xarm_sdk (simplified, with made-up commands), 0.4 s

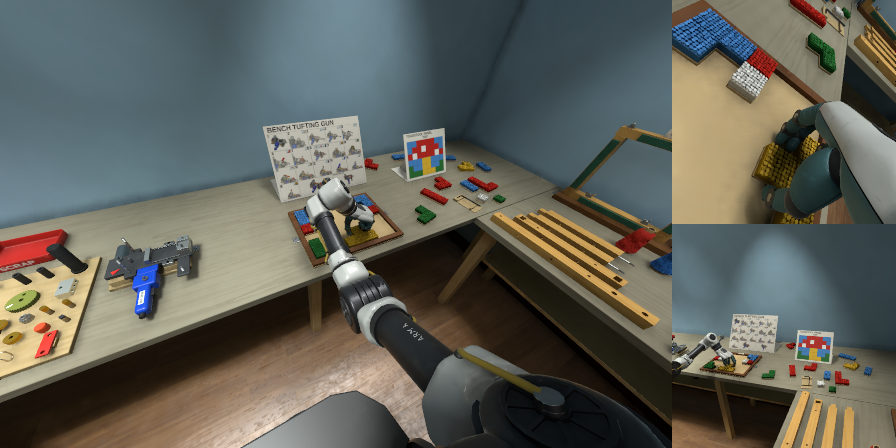R 598 -382 30, 0 1 -100, -1 -100 -1, 48, tips 15 15 124, 24 78 125, 7 78 126, -10 40 63, -22 40 56. Base. Head -26 38. Camera 124 -41 600, 64 -34 -69, -43 -90 5
arm.set_servo_cartesian([598.2, -381.6, 29.9, -179.7, 0.2, -0.4])
arm.set_gripper_position(423)
arm.move_thumb(14.6, 15.2, 124.2)
arm.move_index(23.9, 78.1, 125.5)
arm.move_middle(6.6, 77.9, 125.6)
arm.move_ring(-9.9, 40.3, 62.5)
arm.move_little(-21.7, 39.6, 56.0)
base.move(0.0, 0.0, 0.0)
head.move(-25.8, 37.7)

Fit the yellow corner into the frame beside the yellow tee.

arm.set_servo_cartesian([598.8, -381.2, 37.9, -179.7, 0.2, -0.4])
arm.move_thumb(14.6, 15.3, 124.3)
arm.move_index(23.9, 78.2, 125.5)
arm.move_ring(-9.8, 40.2, 65.9)
arm.move_little(-20.7, 38.6, 59.0)
